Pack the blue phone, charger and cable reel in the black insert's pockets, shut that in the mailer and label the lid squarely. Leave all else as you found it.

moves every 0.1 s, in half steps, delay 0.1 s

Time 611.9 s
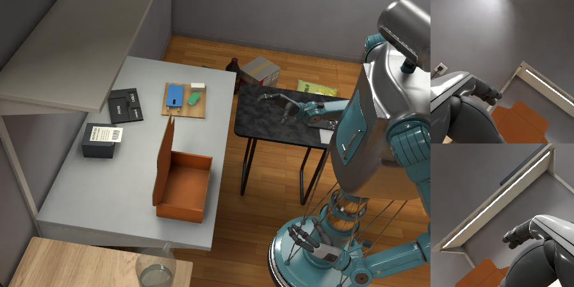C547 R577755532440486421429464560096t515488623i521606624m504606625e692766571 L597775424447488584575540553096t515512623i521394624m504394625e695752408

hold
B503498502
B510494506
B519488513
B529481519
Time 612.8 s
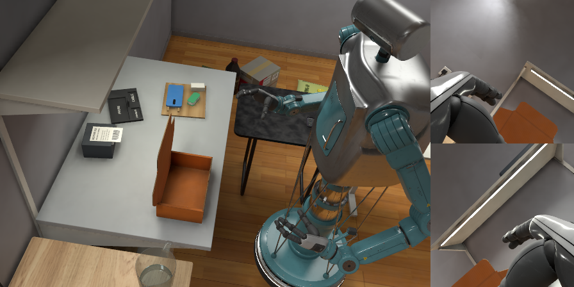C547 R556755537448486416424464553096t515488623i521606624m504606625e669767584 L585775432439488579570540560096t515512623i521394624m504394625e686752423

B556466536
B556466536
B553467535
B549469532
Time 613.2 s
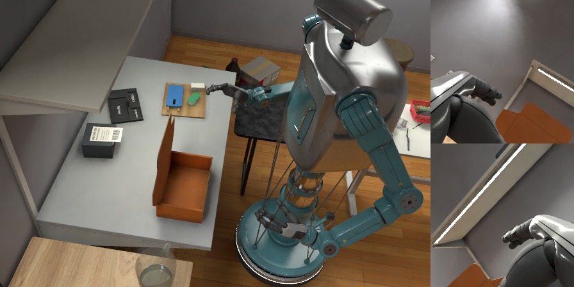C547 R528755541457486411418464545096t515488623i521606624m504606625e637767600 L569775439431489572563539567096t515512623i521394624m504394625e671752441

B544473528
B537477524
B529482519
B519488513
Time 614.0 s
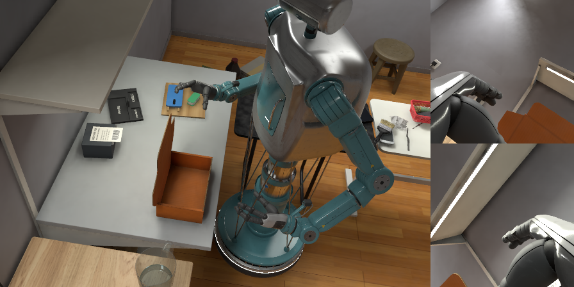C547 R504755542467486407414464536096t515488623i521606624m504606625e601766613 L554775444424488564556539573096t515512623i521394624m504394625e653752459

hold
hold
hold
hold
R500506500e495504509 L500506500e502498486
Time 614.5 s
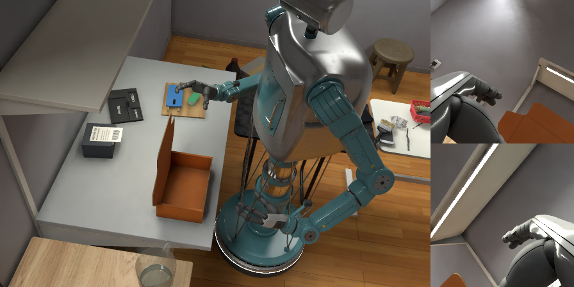C547 R504755542466486407414464536096t515488623i521606624m504606625e601766612 L554775444424488564556539573096t515512623i521394624m504394625e653752459

R500522500e487516518 L500520500e502502463
R498538499e482530524 L500538500e500510450
R498544499e481538526 L500546500e497518451
R500540500e482538524 L500540500e496518458
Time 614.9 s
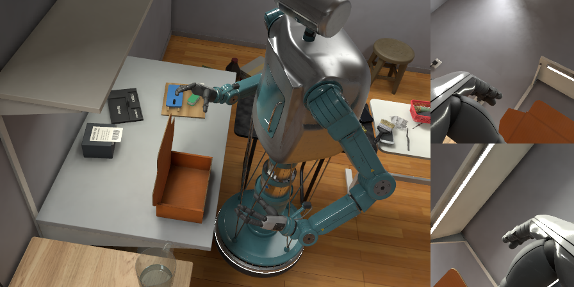C547 R504760542466486407414464536096t515488623i521606624m504606625e599770615 L554779444424488564556540573096t515512623i521394624m504394625e653753453

R502526501e485526521 L500526500e495508462
R502508501e489510517 Le496498471
hold
R500500500
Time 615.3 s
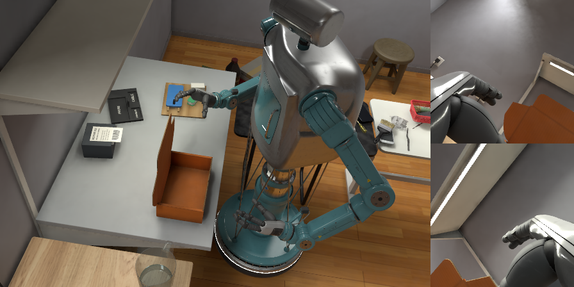C547 R504765542466486407414464536096t515488623i521606624m504606625e596775620 L554785444424488564556539573096t515512623i521394624m504394625e652755445

hold
hold
E495501
E475505
E444511
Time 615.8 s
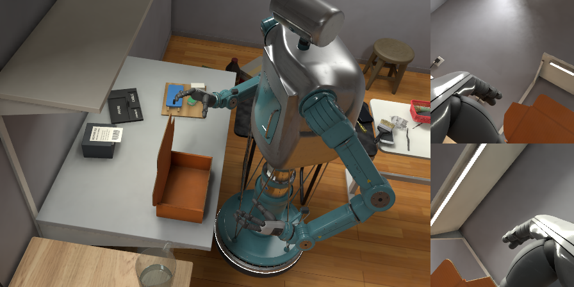C547 R504765542466486407414464536096t515488623i521606624m504606625e596775620 L554785444424488564556539573096t515512623i521394624m504394625e652755444

E410518
E383524
E370527
E371526
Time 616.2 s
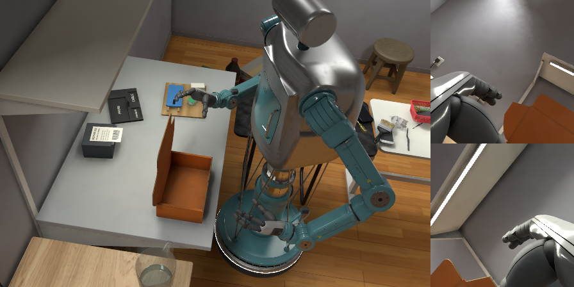C547 R504765542466486407414464536096t515488623i521606624m504606625e596775620 L554785444424488564556540573096t515512623i521394624m504394625e652755444

E388522
E419516
hold
hold
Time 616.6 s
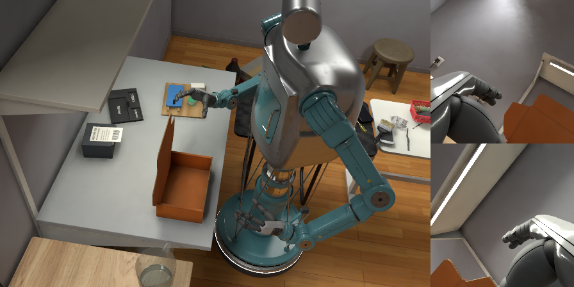C547 R504765542466486407414464536096t515488623i521606624m504606625e596775620 L554785444424488564556540573096t515512623i521394624m504394625e652755444

hold
hold
hold
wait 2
R492506491514500499500t500504501i500496501m500496500 L488502502489498496500t500496501i500504501m500504500
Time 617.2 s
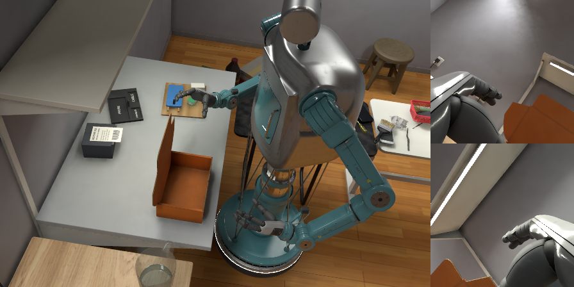C547 R504765542466486407414464536096t515488623i521606624m504606625e596775620 L554785444424488564556540573096t515512623i521394624m504394625e652755444

R484512483528500496500t500510501i500490501m500490500 L477504505476494491500t500490501i500510501m500510500
R480516482536500495500t500510501i500488501m500488500 L473506506469494488500t500490501i500512501m500512500
R479516486538500494500t500512500i500488500m500488500 L475506505467494489500t500488500i500512500m500512500
R480518490540502494500t500512500i500489500m500488500 L474506503465494489500t500488500i500511500m500512500
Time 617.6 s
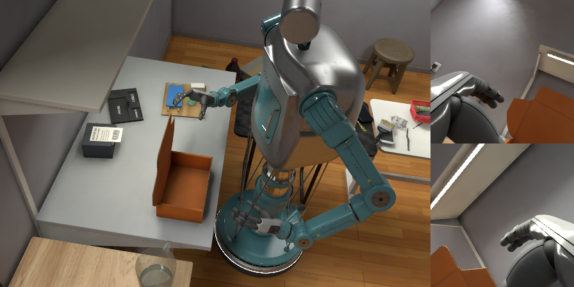C547 R501768539466502406413461530085t515497624i521596626m504597625e595776619 L550786445422501563556546569085t515503624i521404626m504403625e652755444

R479520496540502494500t500512500i500489500m500488500 L474506503465494489500t500488500i500511500m500512500
R480522502538504494500t500507500i500495500m500493500 L476506503467494489500t500487500i500511500m500512500
R479522506538504494500t500508500i500496500m500498500 L478506503467496489500t500497500i500501500m500501500
R480522510537506492500t500501500m500498500 L482504500465496489500t500488499i500507499m500503499
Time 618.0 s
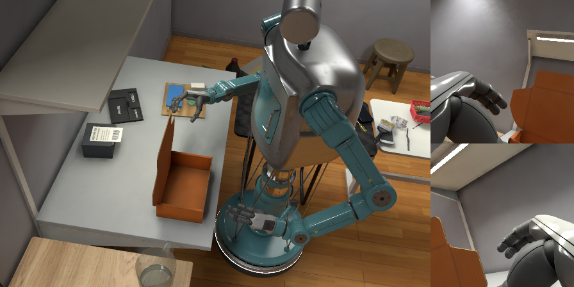C547 R497773538466529411412457520058t515510624i521583626m504583625e593777618 L545788446421522557558557558056t515489624i521418626m504418625e653754445

R481520516537506492500t500503500i500496500m500496500 L482504500465496489500t500498500i500503500m500504500
R480522521537508492500t500508499i500494499 L484504499467496489500t500498500m500505500
R481522526537508492500t500501500i500498500m500498500 L484504499467498490500t500495500i500504500m500502500
R482522530537510490500t500506500i500496500m500497500 L485504499465498491500t501485497i500510498m500504499
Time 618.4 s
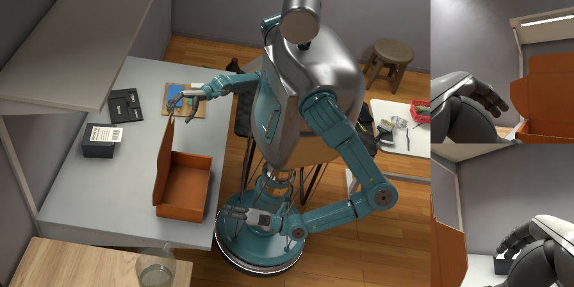C547 R493779541465553423410458512050t515515624i521579625m504580625e590778616 L541790445422541547561565545046t515483624i521423625m504422625e653754444

R483520534537510490500t500498500i500501500m500499500 L485502497465498491500t500501500i500499500m500501500
R486520540537510490500 L487500497465498491500
R487520544537512490500t500497500 L489500496465500491500i500494501
R487518548534512489500i500501500 L491500496465500491500
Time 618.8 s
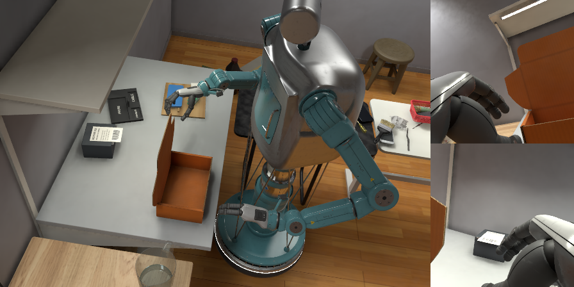C547 R489784549464574443408461508047t515516624i521578625m504578625e587779615 L538791444425557533565570528040t515479624i521425625m504424625e653753444

R490518551534514487500 L492500493465500491500
R495516556534514487500 L492498493465500491500
R498514558532516487500 L492498493465500491500
R500514559532516485500e481498506 L494498493467500490500
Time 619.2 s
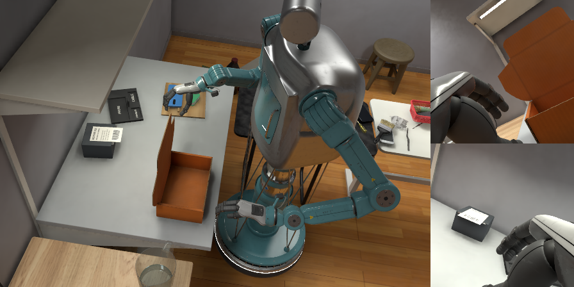C547 R487788561467588466406468508049t515515624i521578625m504579625e583779615 L536791443429568518570571510045t515483624i521423625m504424625e653751442

R502512561531518483500e479498506 L496496493472500492500
R509510563531518483500 L497496495482500493500
R513510563529518484500
R517508562527520482500 L500500500498500500500
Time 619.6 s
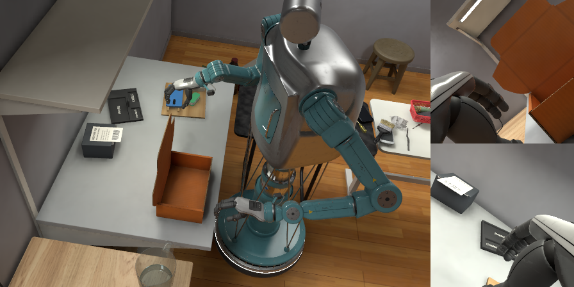C547 R488791575475596490404476513049t515515624i521578625m504579625e580779616 L536791441433574504574567497045t515483624i521423625m504424625e653749439

R521506563526522480500
R527504562524522479500
R531504561524524479500
R537502558522524477500
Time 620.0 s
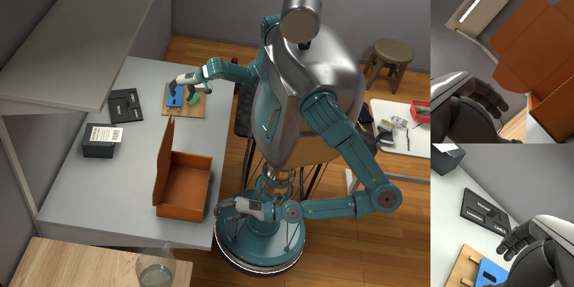C547 R493793589488599511404486524049t515515624i521578625m504579625e578779616 L536791441433574503574567496045t515483624i521423625m504424625e653750439

R540500555520526477500
R543500548516524478500
R541500538512522481500e502508479
R527500523507514486500e503508475
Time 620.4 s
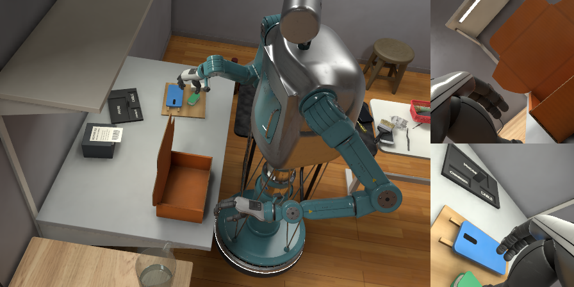C547 R502793601506597525408496539049t515515624i521578625m504579625e576779616 L536791441433574503574567496045t515483624i521423625m504424625e653750439

hold
hold
hold
R498518498e514504487
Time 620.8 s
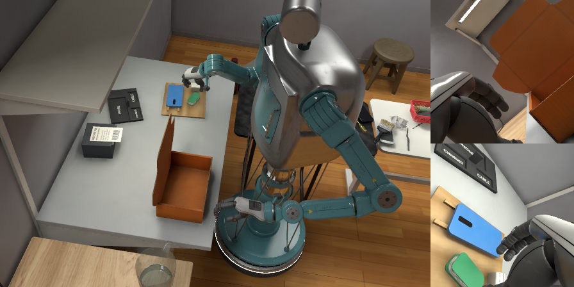C547 R506793604514595527410500545049t515515624i521578625m504579625e577780613 L536791441433574503574567496045t515483624i521423625m504424625e653750439

R498536498e523504485
R498548498e527500492
R498548500
R501544504
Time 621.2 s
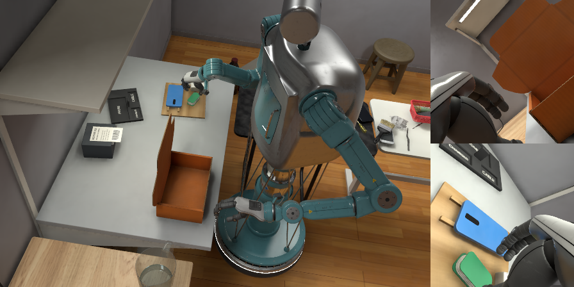C547 R505799603514595527410500545049t515515624i521578625m504579625e580780611 L536791440433574503574567496045t515483624i521423625m504424625e653750439

R501536506
R504528507
R504522507
R503514504
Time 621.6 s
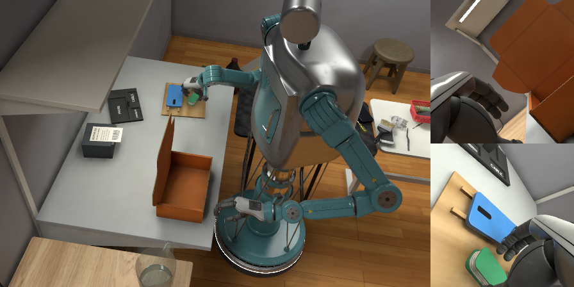C547 R506807604514595527410500545049t515515624i521578625m504579625e584780611 L536791441433574503574567496045t515483624i521423625m504424625e653750439

hold
hold
hold
Rt500506500i500495500m500494500
Rt500511500i500489500m500489500
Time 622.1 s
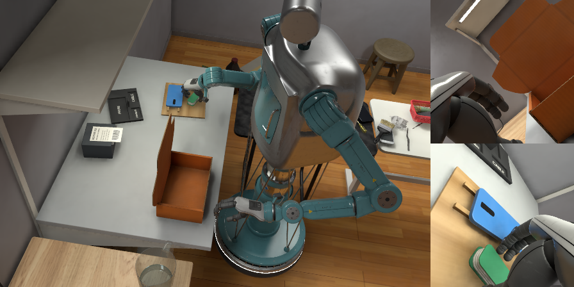C547 R506809605514595527410500545049t515515624i521578625m504579625e586780612 L536791441433574503574567496045t515483624i521423625m504424625e653750439

Rt500512500i500488500m500488500
Rt500501500i500499500m500499500
Rt500505499i500498499m500499499
Rt501514497i500493498m500497498
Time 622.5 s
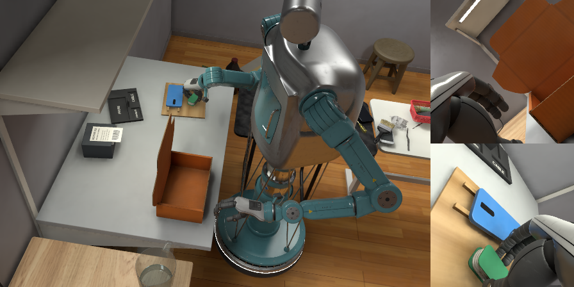C547 R506809605514595527410500545033t515522625i521570625m504570626e586780612 L536791441433574503574567496045t515483624i521423625m504424625e653750439

Rt502520495i499488497m500493498
hold
Rt501519495i499486497m500491498
hold
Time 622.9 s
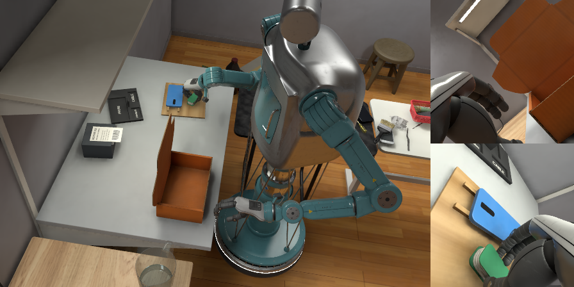C547 R506809605514595527410500545029t515526624i521569625m504569625e586780612 L536791441433574503574567496045t515483624i521423625m504424625e653750439

hold
hold
R500472500
R496446501
